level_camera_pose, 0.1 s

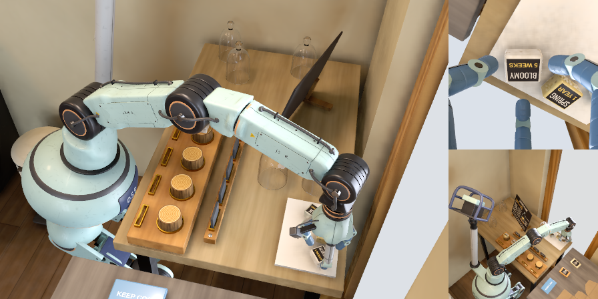R 234 972 616, -1 100 0, 16 0 99, 58, tips 0 -37 146, 32 18 146, -32 18 146. Base. Camera 1013, 0 72 69, 100 0 0
R558743404499600500516500599058t500500500i500500500m500500500 B500500500

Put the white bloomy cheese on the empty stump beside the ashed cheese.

R558746404500600500516500599058
